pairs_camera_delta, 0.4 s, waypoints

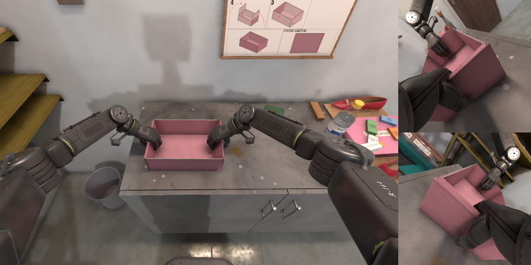R 80 60 758, -1 62 78, -100 0 -1, 34, tips 12 16 105, 18 62 105, 4 62 106, -10 63 102, -24 65 92. L -194 63 761, -1 61 79, -100 0 -1, 5, tips 14 -32 103, 17 -49 105, 4 -51 104, -11 -50 103, -23 -54 91. Base. Head 2 51. Camera 1466, 0 -63 -78

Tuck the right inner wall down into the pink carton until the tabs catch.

R: position x=+3 y=+4 z=+1 rotation rx=+0.0 ry=+0.4 rz=-0.4 grip=-2 thumb thumb_x=+0 thumb_y=+1 thumb_z=-1 index index_x=-1 index_y=-2 index_z=+0 middle middle_x=+0 middle_y=-1 middle_z=+0 ring ring_x=+0 ring_y=+0 ring_z=-1 little little_x=+0 little_y=+0 little_z=+0 | L: position x=+0 y=+3 z=+2 rotation rx=-0.1 ry=+0.0 rz=-0.1 grip=-5 thumb thumb_x=+0 thumb_y=-11 thumb_z=-4 index index_x=+0 index_y=+6 index_z=-2 middle middle_x=+0 middle_y=+1 middle_z=-1 ring ring_x=+1 ring_y=+4 ring_z=-1 little little_x=+0 little_y=+0 little_z=+0 | base forward=+0 left=+0 turn_left=+0.0 | head pan=+0.0 tilt=-0.1
